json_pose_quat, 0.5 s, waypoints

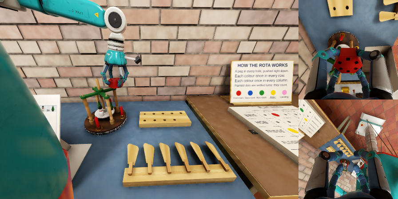R 299 -298 1256, 11 40 -91, -87 48 11, 40, tips 0 -26 123, 27 0 123, 0 27 123, -27 0 123. L 328 475 1029, -12 12 -98, -2 -99 -12, 53, tips 0 33 123, 34 0 123, 0 -33 123, -32 0 123. Base. Head 46 28. Camera 139 66 1165, 61 64 -47, 72 -70 0
{"right": {"position": [0.299, -0.298, 1.256], "rotation": [0.149, -0.487, 0.847, 0.152], "gripper": 0.040, "thumb": [0.000, -0.026, 0.123], "index": [0.027, 0.000, 0.123], "middle": [0.000, 0.027, 0.123], "ring": [-0.027, 0.000, 0.123]}, "left": {"position": [0.328, 0.475, 1.029], "rotation": [0.062, -0.996, 0.004, 0.060], "gripper": 0.053, "thumb": [0.000, 0.033, 0.123], "index": [0.034, 0.000, 0.123], "middle": [0.000, -0.033, 0.123], "ring": [-0.032, 0.000, 0.123]}, "base": [0.000, 0.000, 0.000], "head": [0.802, 0.487]}

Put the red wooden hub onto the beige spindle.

{"right": {"position": [0.299, -0.299, 1.256]}, "left": {"position": [0.286, 0.561, 1.064], "rotation": [0.064, -0.996, -0.006, 0.066], "gripper": 0.038, "thumb": [0.000, 0.016, 0.117], "index": [0.009, 0.000, 0.113], "middle": [0.000, -0.008, 0.114], "ring": [-0.009, 0.000, 0.113]}}
